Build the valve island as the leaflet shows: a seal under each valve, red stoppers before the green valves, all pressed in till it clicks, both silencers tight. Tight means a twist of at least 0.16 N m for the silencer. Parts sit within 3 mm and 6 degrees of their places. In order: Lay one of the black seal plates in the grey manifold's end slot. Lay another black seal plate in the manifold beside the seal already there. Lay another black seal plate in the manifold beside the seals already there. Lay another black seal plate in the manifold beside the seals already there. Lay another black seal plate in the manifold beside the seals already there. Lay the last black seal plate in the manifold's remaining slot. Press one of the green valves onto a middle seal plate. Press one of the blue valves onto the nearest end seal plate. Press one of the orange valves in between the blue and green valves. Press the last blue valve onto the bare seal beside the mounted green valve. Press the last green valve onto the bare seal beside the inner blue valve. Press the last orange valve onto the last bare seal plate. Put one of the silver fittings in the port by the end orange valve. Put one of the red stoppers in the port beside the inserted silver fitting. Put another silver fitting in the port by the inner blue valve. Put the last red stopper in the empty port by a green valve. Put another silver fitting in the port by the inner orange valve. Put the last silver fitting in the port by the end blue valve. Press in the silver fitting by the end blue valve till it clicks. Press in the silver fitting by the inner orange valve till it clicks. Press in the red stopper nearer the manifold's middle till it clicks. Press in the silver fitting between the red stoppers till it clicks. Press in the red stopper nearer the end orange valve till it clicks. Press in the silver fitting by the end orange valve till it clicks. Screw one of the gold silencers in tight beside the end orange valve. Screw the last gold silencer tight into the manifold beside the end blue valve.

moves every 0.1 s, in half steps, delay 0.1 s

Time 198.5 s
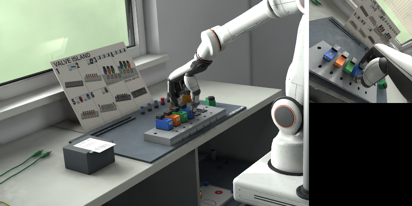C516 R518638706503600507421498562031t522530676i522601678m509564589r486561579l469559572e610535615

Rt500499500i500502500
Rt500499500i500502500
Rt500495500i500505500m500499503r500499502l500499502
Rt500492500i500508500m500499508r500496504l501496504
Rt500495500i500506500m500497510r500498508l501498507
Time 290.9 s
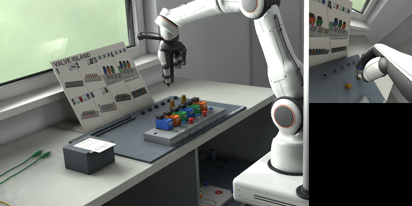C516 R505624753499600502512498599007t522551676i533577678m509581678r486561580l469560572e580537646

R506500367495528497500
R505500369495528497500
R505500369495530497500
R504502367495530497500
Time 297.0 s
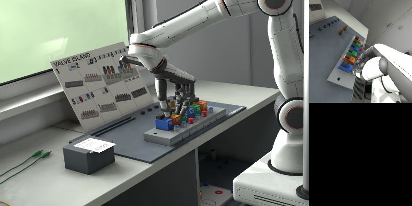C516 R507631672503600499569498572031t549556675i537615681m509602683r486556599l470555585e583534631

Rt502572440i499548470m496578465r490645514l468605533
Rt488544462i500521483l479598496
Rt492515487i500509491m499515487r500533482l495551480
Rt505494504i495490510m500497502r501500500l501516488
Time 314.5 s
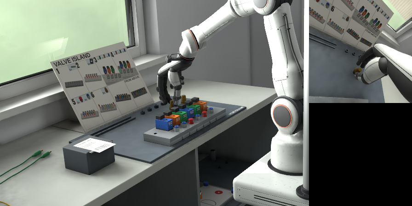C516 R506643746500600500440501580027t521543677i534591678m509591678r486557594l470556584e585536647

Rt500504500i500495500m500496500
Rt500504500i500495500m500496500
Rt500504500i500495500m500496500
Rt500499500i500495500m500496500
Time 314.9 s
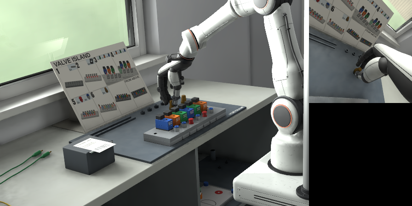C516 R506643746500600500440501580017t521548677i534586678m509586678r486557594l470556584e585536647

Ri500495500m500495500
Ri500495500m500495500
Ri500495500m500495500
Ri500495500m500501500
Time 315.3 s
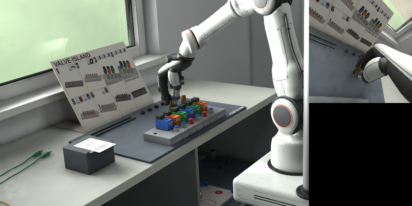C516 R506643746500600500440500580013t521546677i534579678m509581678r486557594l470556584e585536647

Rt500505499i500499499m500499499
Rt501511497i499498498m500496498r500501497l501500498
Rt501513497i499497498m500494498r500500496l501501496
Rt501511497i499496499r500500496
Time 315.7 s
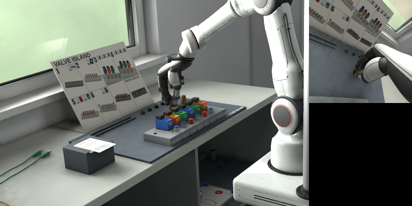C516 R506643746500600500440501580010t522548677i534577678m509581678r486557593l470556584e585536647

Rr500500496l501501496
Rt500509497r500500496l501501497
Rm499494497r500501496l500501497
Rr500501496l500501497
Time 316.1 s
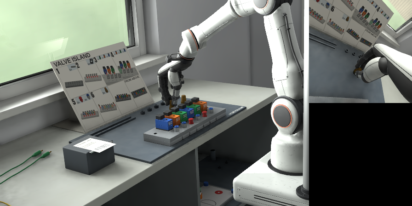C516 R506643746500600500440500580009t522549676i534577678m509581678r486557587l470557579e585536647

hold
Rr500501496l500501497
hold
R502498498r499501497l500501497
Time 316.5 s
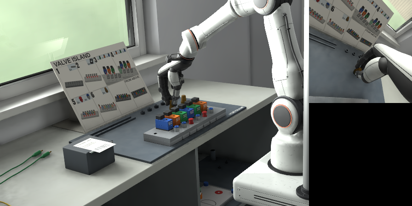C516 R506643746500600500440500580009t522549676i534577678m509580678r486558583l469558575e585536647

hold
Rr499502499
hold
hold
R502482498
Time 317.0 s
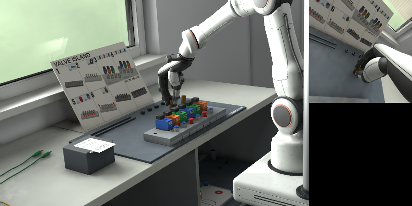C516 R506643746500600500440500580008t522549676i534577678m509580678r485560580l469559572e585536646

R502462498
R509444496500492502500t500510497i499496498r500501499
R519438492500484500500t500509498
R534448486500476500500t500510497
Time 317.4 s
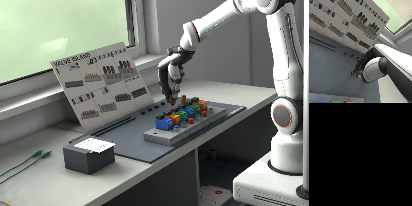C516 R507635746500600500437500578008t522549676i534576677m509580678r486561580l469559572e587535644

R543462482500468500500t500512497i499495499m500493497
R549480481498462500500t500513496i499495498
R553492480498460500500t500514496i498494498m500492497
R559498477498456500500
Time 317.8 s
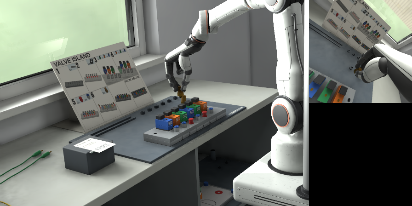C516 R516628742500600500420500560008t522549676i534576677m509580678r486561579l469559572e592534639

R562500474498452500500
R566500474496448501500
R566502474496448499500
R559510477496454499500
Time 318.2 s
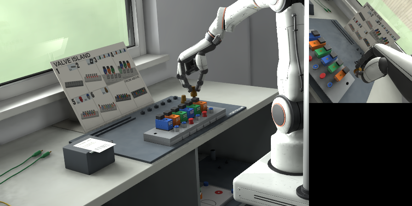C516 R530628737499600500404499528008t522549676i533576678m509580678r486561579l469559572e595534638

R549520481496460499500
R536530487496472499500
R523534492498484498500
R509524496498492498500
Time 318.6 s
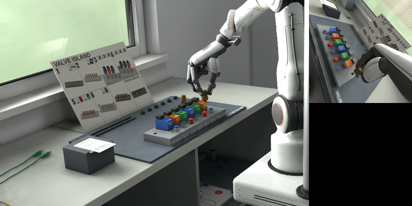C516 R539632733499600500400499503008t522549676i533576678m509580678r486561579l469559572e595534642

R504508497
hold
hold
R503500495500502502500
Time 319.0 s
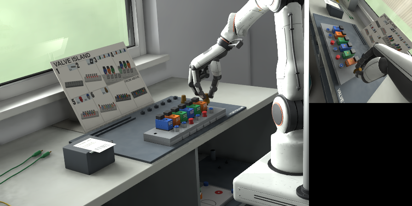C516 R540635733499600499400499500008t522549676i533576678m509580678r486561579l469559572e595535644

R505504493503502506500
R505504495505502505500
hold
R500502498500500500500t499509498i500497499m499493497
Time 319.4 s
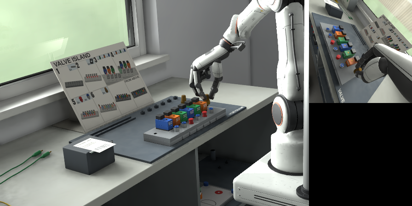C516 R540635732496600501400496502008t522549676i533576678m509580678r486561579l469559572e595534642

R500506498
R500508498
R500506500500506500500
R500504498500534500500
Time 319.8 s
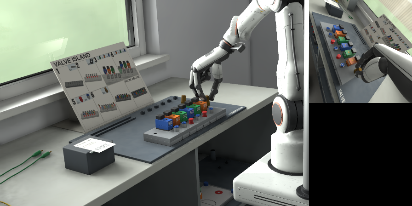C516 R540637732496600501400496502008t521549677i534576678m508580678r486561579l469559572e595534643

R500502498500564500500t500510497
R499500496498574502500t500512496i499496499m500492496
R501498496498566502500t501513496i499496498m500490495
R502498498497556505500
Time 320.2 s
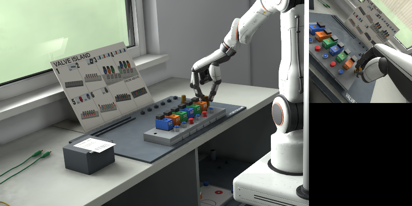C516 R540637732496600500410497544008t520550676i534576678m509581678r486561579l469559572e597533632

R502498498497554505500
R502498498494552503500
R500500498494546501500
R500500498496540501500
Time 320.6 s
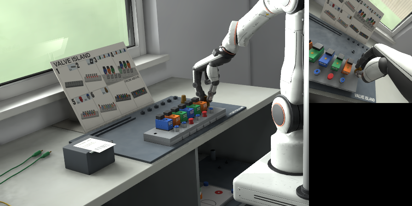C516 R540637733493600498434497575007t520550676i534576677m509582678r486561579l469559572e600533623

R499498496496538501500
R500498498494538501500
R500500498494538501500
R500500498494538501500
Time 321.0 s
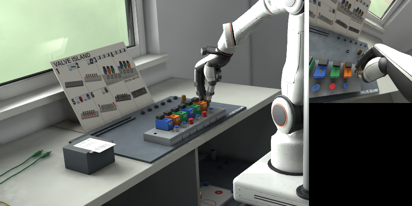C516 R539637733492600496458500591007t520550676i534575677m509582678r486561579l469559572e602533620

R500500498492538499500
R500500498492538499500t503512496i499497499
R500500498491540497500
R500500498491540497500
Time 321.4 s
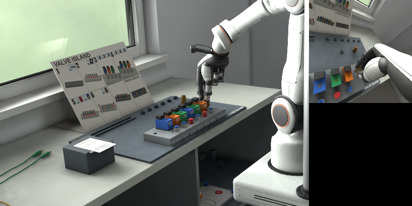C516 R539637733490599495486504599007t520550676i534575677m509582678r486561579l469559572e602533621

R498502500489542498500
R498502500489556496500
R498502500488570492500
R498502500488578490500
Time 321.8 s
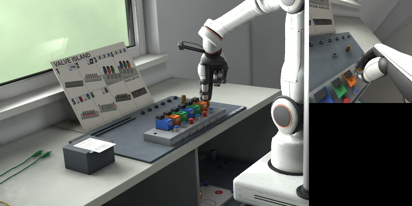C516 R539637734489599492523510597008t521550676i534575677m509583678r486561579l469559572e600533625

R498502500486584488500
R498502502486590488500
R500502502484596489500
R501502504484600489500m499487494
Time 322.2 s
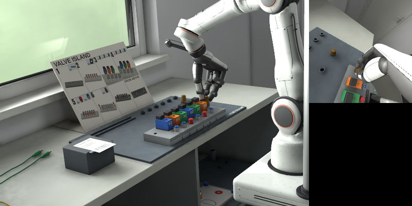C516 R540637734492599491578512562008t522550676i534575677m509582678r486561579l469559572e589534639

R503502504481604487500
R502502502481606487500
R504502501482606489500
R504502501482606489500
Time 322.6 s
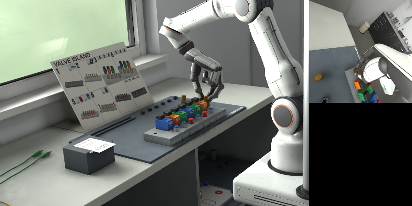C516 R540637734492599487599506488007t522550676i534575677m509581678r486561579l469559572e574543660

R506504501482608489500
R506504499484608489500
R506502499484604491500
R506502497484596493500
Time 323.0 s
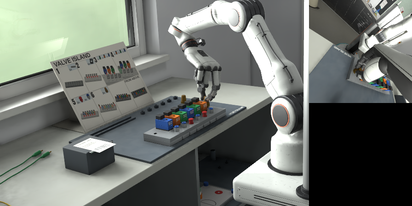C516 R541637734490598485559494420006t521551676i534575677m509581678r486561579l469559572e571553677

R506502497487572494500m499487493
R504502497493536497500
R502502498498510500500
hold
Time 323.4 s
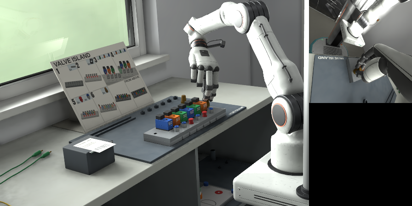C516 R541637734487598484521487403006t521551675i534575677m508582678r486561579l469559572e576555683

hold
Rt501505499i499499500m500493497
Rt500499500i500499500m500499500
Ri500501500m500501500
Rt500499500i500502500m500501500
Rt500498500i500503500m500502500
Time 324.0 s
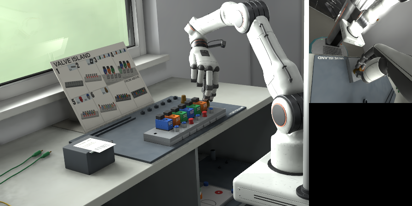C516 R541637734487598483521486403009t521550676i534576677m508583679r486561579l469559572e576555683

Rt500498500i500503500m500503500
Rt500494500i500510500m500506499r500498505l501498505
Rt500495501m500504499l500498504
Rt500497501i500507501r500496506l501497508
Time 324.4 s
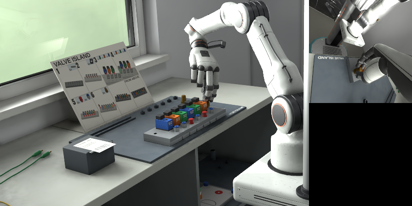C516 R541638734487598483521486403017t521546676i534581677m508587679r486560581l469559573e576555683

Rt500501501r500498507l500499505
R502492498505478503500r500499506l500500504
R499482496512440510500r500501505l501500502
R497474496517410515500m501500500r500500503l501500502
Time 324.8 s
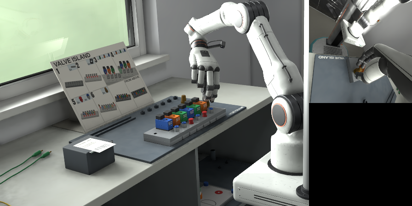C516 R541637734487598483527487405023t521544677i534588678m508589678r486557590l469556581e575555682

R500474500519398515500r500500503l501500502
R502478502519394513500t500499500l500500502
R500486502518392511500l500499502
R498492500518392511500
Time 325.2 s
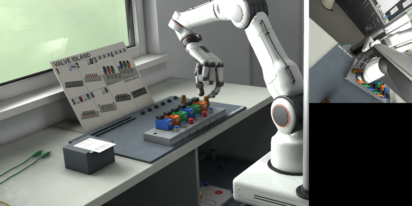C516 R541633735485598485584505446023t521545677i534588678m509589678r486557594l470556584e573548671

R498496498518394511500
R499496496519396513500l501500500
R499494496519396513500
R499494496519398513500
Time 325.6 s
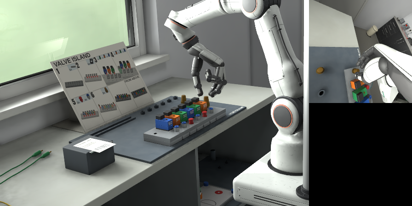C516 R541633735487598486596516523024t521544677i534588678m509589678r486557594l469555585e580538652

R499494496519400515500
R499496496517404515500
R502494498517416513500
R502496498514428512500
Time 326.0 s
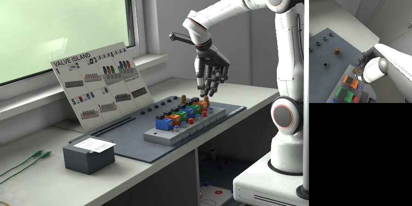C516 R540632734487598486551519584024t521544677i534588678m509589678r486557594l470555585e595533633

R501496496512434512500
R504498497512444510500
R504496499510454508500
R502496500508460509500
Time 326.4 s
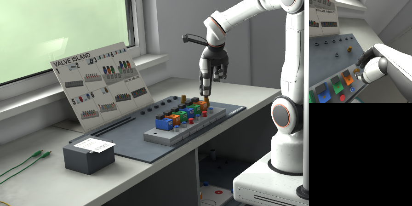C516 R540632734487598487502514599024t521544677i534588678m509589678r486557594l470555585e601533623

R502498500508460509500
R504498499508460509500
R504498499507460507500
R502498500507460507500
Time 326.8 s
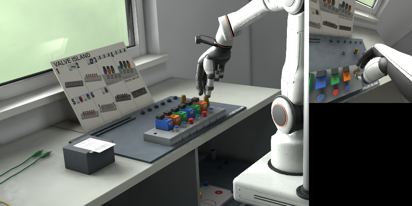C516 R540632733486598487471508595024t521544677i534588678m509589678r486557594l470555585e601533621

R500500498505460507500
R500500498506460509500
R500500498506460509500
R500502500505458507500
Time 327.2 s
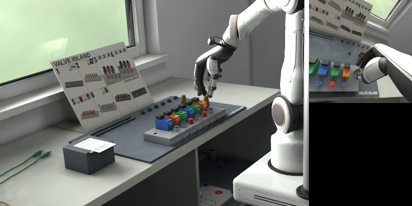C516 R540633733486598488443502582024t521544677i534588678m509589678r486557594l470555585e600533624

R502504500508450509500
R502508500508446509500
R502508500508444509500
R502512500506438511500
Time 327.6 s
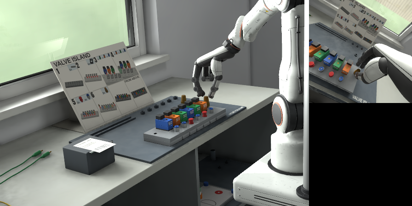C516 R540633733485598488418495557024t521544677i534588678m509589678r486557594l470555585e598533632

R502518502508428511500
R502522502508428511500t500504500i500497500m500497500
R502514500503454508500t500506500i500495500m500495500
Rt500506500i500494500m500495500
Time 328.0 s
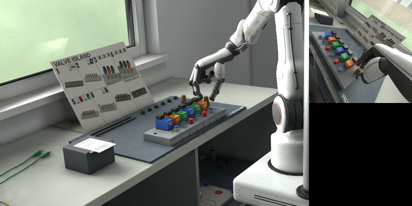C516 R540637733484598488401485509022t521545677i534588678m509588678r486557594l470555585e596536650

Rt500501500i500494500m500494500
R500500498i500494500m500494500
Ri500494499m500500499
Ri500494500
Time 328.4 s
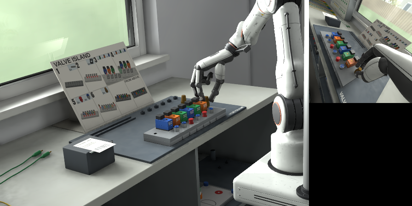C516 R540637733484598487401484502013t521547677i534580678m509583679r486557594l470555585e595537653

Rt501505499i500499500m499496499
Rt501510498i499498499m499493499r500500497l500500497
Rt501513497i499497498m499491498r500500496l501500496
R500500500500506500500i499496498r500500496l501501496
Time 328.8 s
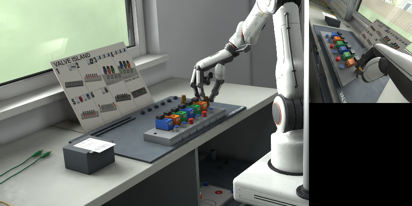C516 R540638733484598486401484502009t521549677i534577678m509582679r486557593l470555584e595537653

R500500500495534495500m500492497r500500496l501501496
R498500498490566490500t501513496i499496499r500500496l501501496
R498498498490576490500t501514495i498494498m500491496r500501496
R500498498492568491500t501516495r500501496l500501497
